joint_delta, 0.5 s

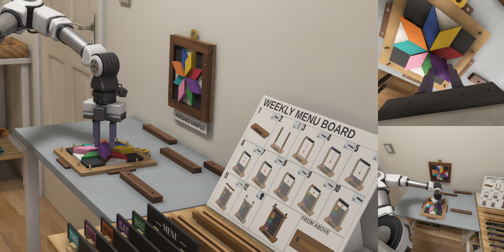R joints -63 104 103 129 87 72 59, 613 3 63, 0 0 -100, 84 -54 0, 33. Torso joints 589. Base. Camera 294 -1666 598, 31 91 -27, 95 -31 4

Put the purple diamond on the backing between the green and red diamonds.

R499494513497512494503493 B500500500
